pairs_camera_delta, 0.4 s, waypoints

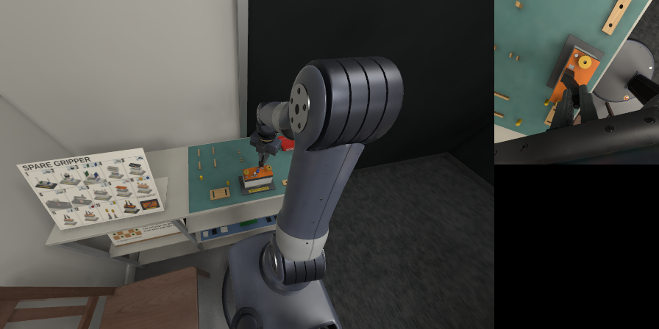R 68 -24 698, -1 62 79, 84 43 -33, 12. Base. Head -13 52. Camera 732, 1 -62 -79

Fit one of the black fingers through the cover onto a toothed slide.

position x=+0 y=+9 z=+10 grip=-12 | base forward=+0 left=+0 turn_left=+0.0
